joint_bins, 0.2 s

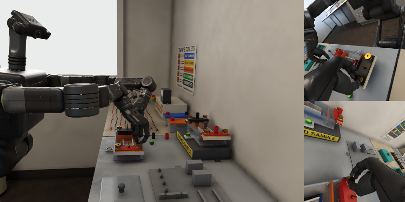R joints 101 26 -96 102 59 -100 112, 534 -113 99, 0 1 -100, 79 -62 0, 12, tips 15 33 124, 23 60 125, 6 61 125, -10 40 66, -21 39 59. L joints 94 26 -85 59 123 -95 -93, 537 135 98, 0 0 -100, 60 80 0, 11, tips 15 -33 124, 24 -61 126, 6 -58 124, -9 -40 66, -21 -40 59. Torso joints 220. Base. Camera 452 -1005 442, 14 97 -19, 99 -14 3

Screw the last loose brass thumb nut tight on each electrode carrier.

138 121 119 121 142 124 146 37 128 128 128 128 128 128 129 128 128 128 128 128 128 128 128 131 124 128 124 127 117 113 49 128 128 128 128 128 128 128 127 128 128 128 128 128 128 128 127 128 128 128
